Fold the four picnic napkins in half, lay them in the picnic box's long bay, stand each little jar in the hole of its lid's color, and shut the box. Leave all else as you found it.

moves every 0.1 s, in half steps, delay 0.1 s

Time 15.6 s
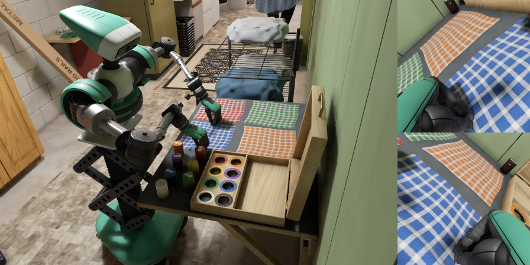C533 R486708534503600506599498485000t515543625i521552626m504561625r487547622l472549609e442646452 L501708582498600493413501548000t515456625i522448626m504444625r487452622l473451609e443633669

Rt504534484i497479491m501489496r500499500l500499500 Lt505464480i497523490m501511496
Rt505536481i497477489m501489496 Lt506465481i498524489m501510496
hold
hold
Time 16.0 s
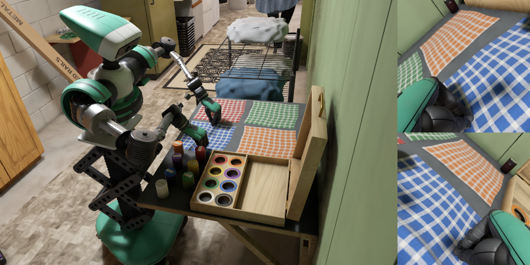C533 R486708534502600506599498485000t512550623i521548625m504556624r487547622l472549609e442646452 L501708582497600494413501548000t513453624i521449626m504449624r487453622l473451609e443633669

Rt507529484
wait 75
R500498500 L501498502
R500494500 L501494502
R502488499 L500488500
R502484499i497483491 L499484498
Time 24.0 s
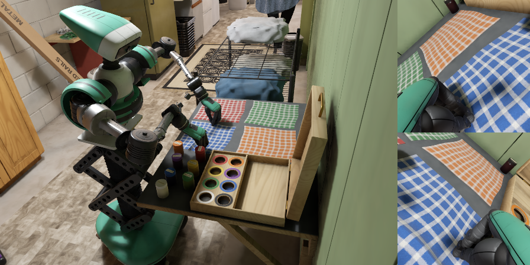C533 R485708534502600506599499485000t512551623i521546624m504557625r487547622l472549609e442646452 L501707582497600494412501548000t513452624i521450626m504449625r487453622l473451609e443632669

R500486500t506519490i498489495m500493497r500503500l500503500 L499488498t505476488i498513494m501506497r500498500l499498500
R498490501t504503498i500501500m500495499r500505500l500505500 L500494500500502500500t503491496i499506497m501503499r500497500l500497500
R498494501t503485502i500510501m500502500r500509500l499511501 L500496500t502509500i500496499m500495500r500490501l499492500
R498496501498498501500t503490501i500506501m500498500r500505500l500505500 L500498500501502498500t501507500i501499500m499498500r500496500l500495500
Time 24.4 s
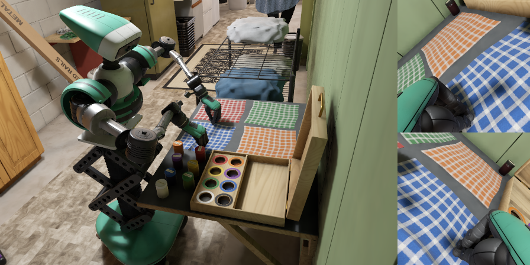C533 R486705534502600506599499485000t512550623i522548625m504557625r487549622l472551609e442644452 L501705582497600494413501549000t513453624i521447626m504449625r488451622l472449609e442632669

R496498501t502486501i501511501m500503500r500508500l500505499 L498498499501502498500t500511500i500492501m499493501r500493499l500495500
R497498503t501494500i500504500m500500501r500503500l501502499 Lt500505500i500497500m500497500r500498499l500497500
R497496503499498498500t500492501i500507500m500506501r500508500l500507500 L498498501500502500500t500508500i500493499m500493500r500493500l500494500
Rt501497501i499502500m500503500r500503500l500504500 L500498500501504498500t501502500i500499499m500498500r500497500l500496500
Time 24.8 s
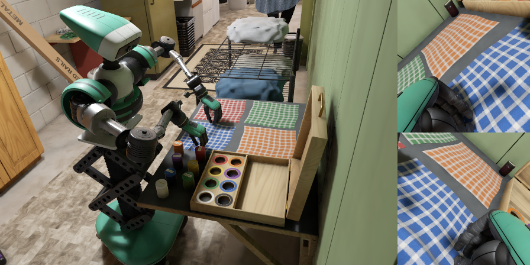C533 R485705535502600506599499486006t514536624i522558626m504558625r487557622l472558609e442644452 L501705582499600494413502550005t514463624i521442626m503443625r487444621l472443609e442632670

R498498501498500499500t501493501i499507500m500507500r500508500l500508500 L499498498t501507501i500494500m500493501r500493500l500493500
R498498501498500501500t501498500i499501499m500501499r500502500l500502500 L498498499t501503500i499498500m501497500r500497500l500496500
R498496501498498501500t500494500i500506500m500506500r500506500l500507500 L498498499500502500500t500508500i499492500m501492500r500492500l500492500
R498496501t500499500i500501500m500501500r500501500l500501500 L498498501500504500500t500501500i500499500m500499500r500498500l500498500
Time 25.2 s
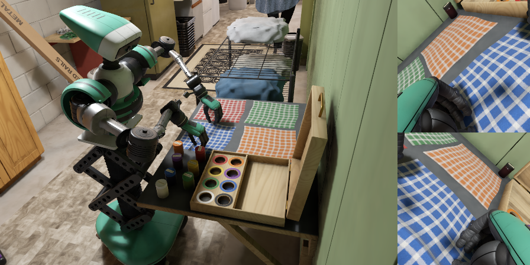C533 R485704535503600504599498487018t515530625i521563625m504563626r487564622l472566609e442644452 L501704582500600495414502551016t515469624i521438625m504437626r487437621l472436609e442632670

R496496501t500494500i500507500m500506500r500506500l501506500 L500498500t500506500i500494500m500494500r500494500l500494500
R497496503498498499500t500498500i500502500m500502500r500501500l501501500 L500498500501502498500t500502500i500498500m500498500r500498500l500497500
Rt500493500i500507500m500507500r500506500l500507500 L499498498501502498500t500508500i500492500m500493500r500493500l500492500
R498498501t500498500i500501500m500502500r500501500l500502500 L498498499t500502500i500498500m500499500r500499500l500498500
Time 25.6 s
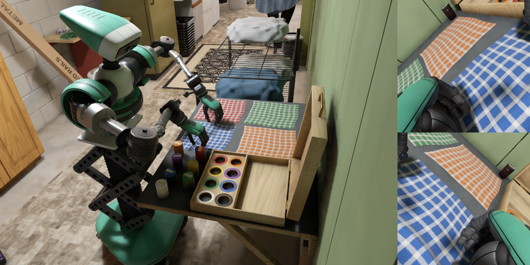C533 R484703535503600503599497488027t515526625i521568625m504568625r487569622l473570609e443643452 L501704582500600495415503553027t515474624i521432625m504432626r487432622l472430609e442631670

R496498501t500493500i500506500m500506500r500507500l500506500 L498498499502502499500t500506500i500494500m500494500r500494500l500494500
R496496501498498501500t500498500i500501500m500501500r500502500l500501500 L498498501501504498500t500502500i500499500m500498500r500498500l500499500
Rt500493500i500507500m500506500r500507500l500506500 Lt500507500i500493500m500493500r500493500l500493500
R498498501498498499500t501499500i500502500m500501500r500501500l500502500 L500498500t500502500i500498500m500498500r500498500l500499500
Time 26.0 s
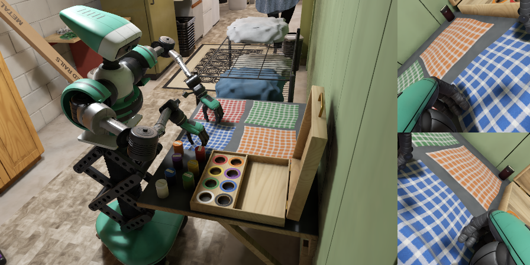C533 R484703535503600502599497489037t514521625i521573625m504573625r487574622l472575609e443643453 L500704581501600496416503555037t515479624i521427625m504427626r487426622l472424610e442631670

R498498501t501494500i500506500m500506500r500506500l500506500 L499498498500502500500t500507500i500494500m500494500r500494500l501494500
R499500502t500499500i500501500m500502500r500501500l500501500 Lt500502500i500499500m500499500r500498500l501499500
R499506502t500493500i500506500m500507500r500507500l500506500 L498504501t500507500i500494500m500494500r500493500l500493500
R498514501t500493500i500507500m500507500r500507500l501504500 L498508501t501506500i500494500m500494500r500494500l500495500
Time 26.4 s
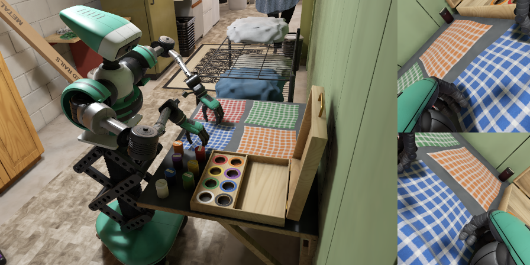C533 R483702535504600501599496490046t515516625i521578625m504578626r487578622l472580609e443643453 L500704581502600496417503556048t514485624i521422626m504422626r487421622l473419610e442631670

R499516498i500506500 L500510500502500499500l500495499
R500518500l500503500 L500510500
R500516500 L500510500t500501500
R500514500 L500510500
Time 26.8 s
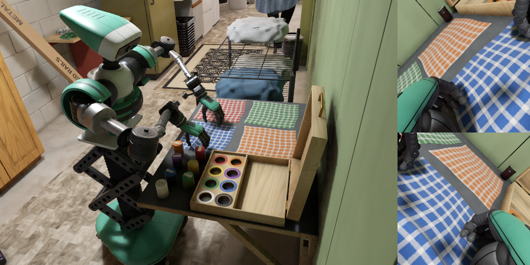C533 R483706536504600501599496490059t515510625i521584625m504584626r487585622l473585609e443644454 L500706581502600497417503556059t515490624i521416626m504416626r487415622l473414609e442632670

R500510500 L498510501
R500510500 L498510501
R498508501 L500508500
R498510499 L500506500
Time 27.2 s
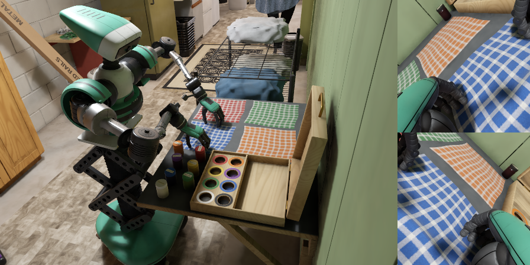C533 R484708536504600501599496490060t515509624i521584625m504585626r487585622l472587609e443645454 L500708581502600497417503556060t515491624i521416626m504416626r487415622l473413609e443632669

hold
hold
Rt501503500i500499500m500499500r500495500l500495500 Lt501496501i500501500m500501500r500505500l500505500
Rt501508500i500496500m500498500r500494500l500494500 Lt501491500i500504500m500503499r500506500l500506500
Rt500502500i500499500m500499500r500496500l500497500 Lt501483499i500508500m500505499
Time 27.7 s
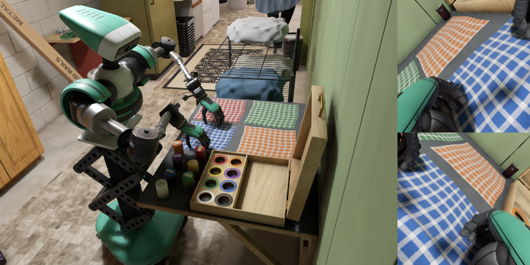C533 R483708536503600502599497490059t515510624i521584625m504584626r487584622l472585609e443645454 L500708581502600497417503556060t514491624i521416626m504416626r487416622l473415609e443633669

Rt501509500i500496500m500497500r500497500l500498500 Lt502473496i500512499m500507499r500503500l500502500
Rt501517498i500493499m500495499r500497500l500498500 Lt503473495i500511498m500507499r500503500l500503500
Rt502519498i500491499 Lt502483497i500508499m500507500r500506500l500506500
Rt502522497i500491499m500494499r500497500l500497500 L502502501498500499500t500497500i500503500m500504500
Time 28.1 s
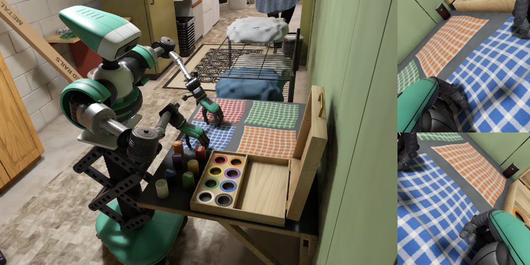C533 R483708536503600502599497490052t514513624i521579625m504581625r487579622l472580609e443645454 L500708581502600497417503556029t516469622i521428625m504423624r487422622l473420609e443633669

R506508498499500496500t502518498i500496500r500496500l500496500 L501502502t499509503i500496501m500500501r500501500l500500501
R506508498t501512499r500495500l500495500 L501502502500500500500t499517503i500491501m500497501r500495500l500495500
Rt501507499m500498500r500495500l500495500 Lt499518503i500490501m500496501r500494500l500494500
Rt501505500r500496500 Lt499519502m500495501
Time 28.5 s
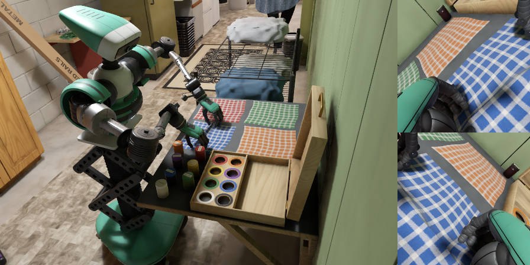C533 R483708536503600502599497490037t515521624i521571625m504575624r487574622l472576609e443645454 L500708581503600496417504556029t516470623i521427625m504425625r487425622l472422609e443632669

Rt501504500i500501501m500499501l500498500 Lt499518501m500497500
Rt501503500 L501506502i500501500m500501500r500501500l500501500
Rt500501500i500503500m500502500r500503500l500503500 L501506502t500514501
Rt500498500i500505500m500503500r500507500l500507500
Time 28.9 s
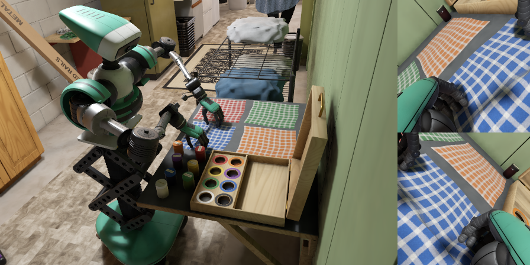C533 R483708536503600502599497490038t515520624i521572626m504574625r487570622l472572609e443645454 L500708581503600496418504556046t515481624i521421626m504420626r487421622l472419609e443632669

Rt500497500m500503500r500508500l500507500 Lt500512501
Rt500497500
Rt500497501 Lt500512501
Rt500499501i500499500m500499500r500499500l500499500 Lt500501500i500502499m500501499r500504500l500505500
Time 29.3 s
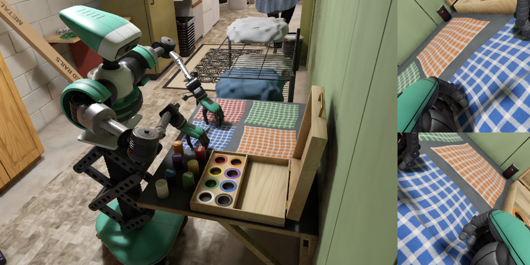C533 R483708536504600502599496490044t515517624i521577625m504577625r487578622l472579609e443645454 L501707581502600497418504556046t515483624i521422626m504422626r487422622l472420609e443633669

Lt501492499i500506499m500503499r500506500l500507500
Rt500501500m501500500r500495500l500496500 Lt501482497i500510499m500506499r500506500
R499508498t501507500i500496500m500499500r500494500l500494500 Lt502472493i500514498m500508499r500504500l500503500
Rt500501500i500498500m500498500r500499500l500499500 Lt502476494m500507499r500504500l500503500
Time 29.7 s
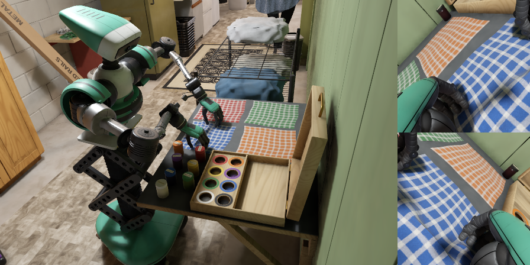C533 R483708536504600502599496490043t515518624i521576626m504576625r487576622l472578609e443645454 L500708581502600497417503556038t515480624i521428625m504425625r487427622l472426609e443632669

Rt501505500i500497500r500497500l500497500 Lt501490497m500506499r500506500l500506500
Rt501513498i500494499m500496500r500496500l500497500 Lt500504502i500501500m500505500r500507500l500507500
Rt501514498 Lt499509504i500498502l500506500
Rt501518496i500493498m500496499r500497500l500497500 Lt499508503m500502500r500502500l500502500
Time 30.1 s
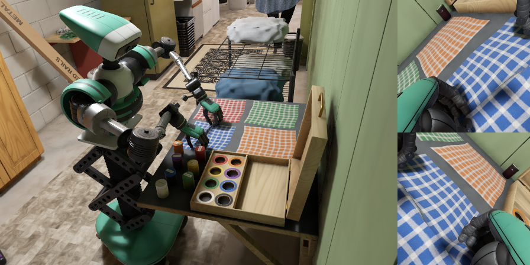C533 R483708536503600502599497490038t515519624i521572625m504574625r487571622l472573609e443645454 L500708581502600497417504556009t517459619i521438623m504432624r487434622l472432609e443633669

Rt501515497i500496499m500497499r500498500l500497500 Lt499510503i500495502m500498501r500497500l500497500
R504506499i500496499m500497499r500497500l500497500 L502502499500500500500t499511502i500493501m500496501r500494500l500493500
Rt500501500i500499500m500498500r500497500l501497500 Lt499511502i500492501r500493500l500493500
Rt499497502i500500501m500499501r500497500l501497500 Lt499512502i500493501m500496501
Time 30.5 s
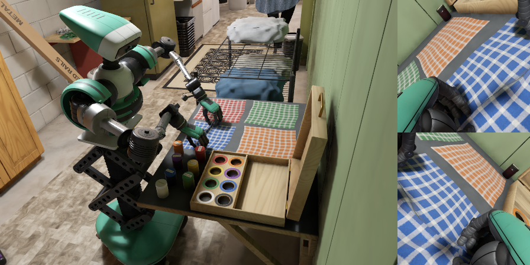C533 R483708536504600501599496490018t516534621i521565624m504569624r487568622l472570609e443645454 L500708581503600496417504556019t516467623i521435625m504432625r487433622l472431609e443632669

Rt499495502i500502501 Lt499512502i500495500r500498500
Rt499495502r500498500l500498500 Lt499513502i500498500m500498501
R498504501500500500500i500500501r500498500l500498500 L499504502t500513502i500500499
Rl500499500 Lt500503501i500502500m500501500r500505500l500505500
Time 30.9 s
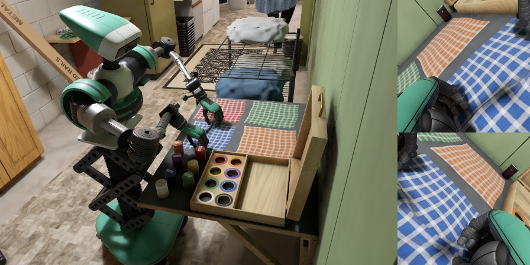C533 R484708536505600501599496490019t516533622i521567625m504568625r487564622l473566609e443645454 L500708581503600496418504556029t515472623i521428625m504429626r487428622l472426609e443632669

Rt499493501i500501500r500502500l500502500 Lt500496499i500504499m500502499
R498504499t499492502i500502500m500501501r500505500l500505500 Lt501489498i500506499m500504499
Rt499491502i500503500r500506500l500506500 Lt501488497i500507499m500504499r500502500
Rt499490502 Lt501490498i500504499
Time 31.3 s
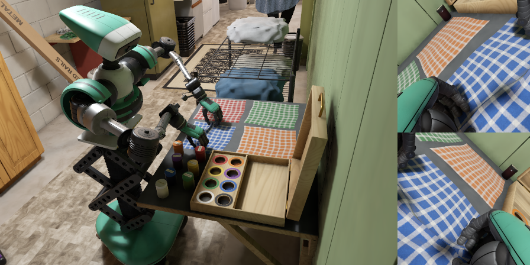C533 R484708536505600501599495490021t516532623i521568625m504568625r487567622l473569609e443645454 L500708581502600497417504556022t515469623i521433624m504431625r487433622l472431609e443632669

Rt499490502m500501500 Lt500496500i500502500r500502500l501502500
Rt499489502m500502500 Lt500502501i500499500r500503500l501503500
Rt498488502 Lt499505502i500498501
Rt498487502 Lt499505502r500502500l500502500
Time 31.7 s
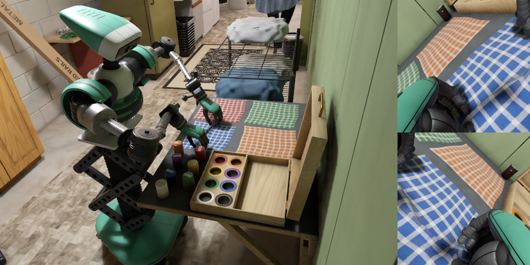C533 R484708535505600501599495490024t516530623i521569625m504570625r487570622l473572609e443645454 L500708581503600496418504556013t516462622i521435624m504433624r487436622l473434609e443632669

Rt498486502m500499500 Lt499506502m500500501
Rt498486502m500499500 Lr500501500l500501500
Rt498486502 Lr500501500l500501500
Lm500500501l500501500
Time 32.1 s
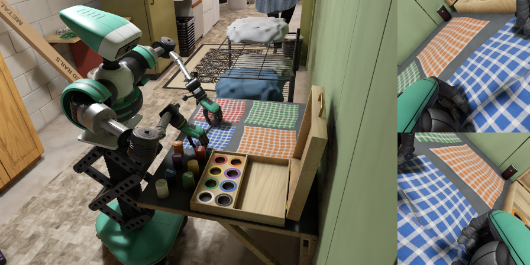C533 R484708535505600502599495490027t516527624i521569625m504569625r487570622l473572609e443645454 L500708581503600496417504556015t516464623i521434625m504433625r487437622l473435609e443632669

Rt498486501 Lt499506501l500501500
Rt498486501
hold
Rt498487501 Lt500504501
R494506500 L499502502500500500500
R494504500499500498500 L501500502
